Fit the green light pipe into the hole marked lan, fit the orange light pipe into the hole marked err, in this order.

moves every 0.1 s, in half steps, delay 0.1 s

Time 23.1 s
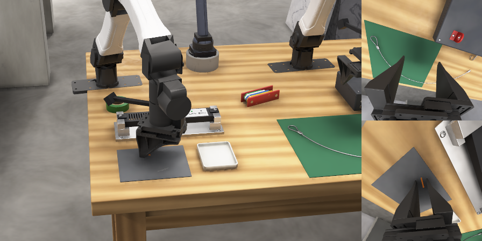C531 R480699547499600503533497594022 L612672591499600500597501523075

hold
hold
hold
hold
hold
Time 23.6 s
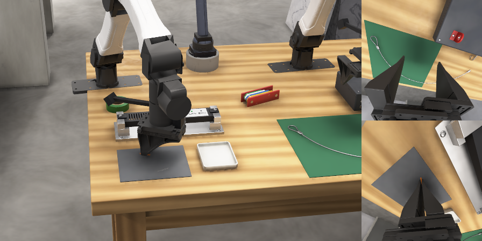C531 R480699547499600503533497594002 L612672591499600500597501523075

R502498500500494500500
R502478498498486500500
R502474498498468498500
R504476498496450496500
R506476496496432494500
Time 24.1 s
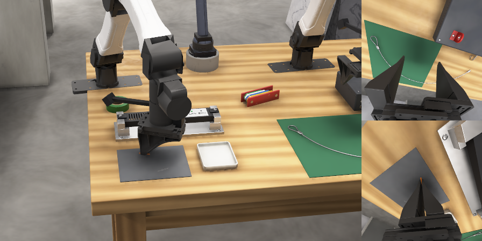C531 R480698547498600505524496597002 L612672591499600500597501523075

R508480498496420494500
R508490496496422494500
R506498500498436494500
R506504500498456494500
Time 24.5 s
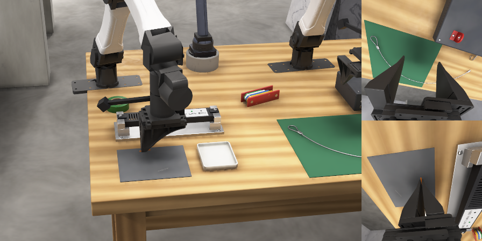C531 R480696547499600503476497597002 L612672591499600500597501523075

R508506502498474496500
R508510502
R508510500498494498500
R506510500500496498500
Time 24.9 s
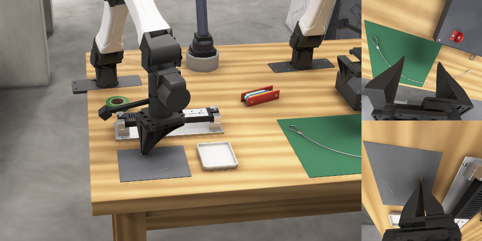C531 R480699547499600504457496590002 L612672591499600500597501523075

R506514502500496498516
hold
hold
hold
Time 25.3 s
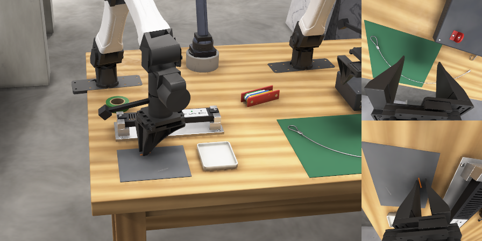C531 R480699548498600505457494590018 L612672591499600500597501523075

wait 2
R510490496498500498500
R510468498496506500500
R508468498494530506500
R506476492490558514500
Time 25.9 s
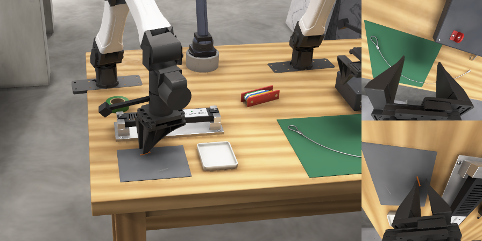C531 R480696549496600506464493593018 L612672591499600500597501523075

R504482490486582520500
R502490494482596522500
R500496500478600522500
R500500500476602520500
